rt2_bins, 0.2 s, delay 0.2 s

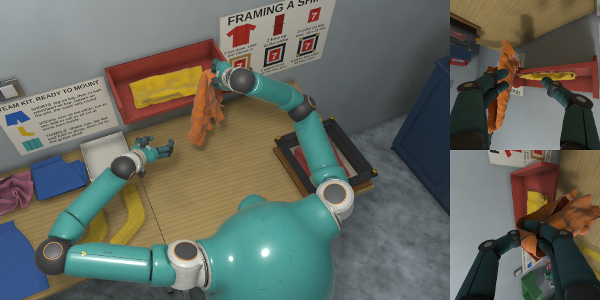R 538 -71 561, 82 2 -58, -58 -2 -82, 0, tips 0 -2 141, 12 8 145, -12 7 145. L 481 158 378, 61 -61 -51, 71 70 0, 54, tips 0 36 146, 12 -35 147, -12 -35 147. Base. Camera -374 307 1491, 53 -25 -81, -41 -91 1

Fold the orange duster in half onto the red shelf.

0 128 128 128 128 128 128 255 128 128 128 128 128 128 128 128 128 128 128 128 128 128 128 145 128 128 128 128 128 128 128 128 128 128 128 128
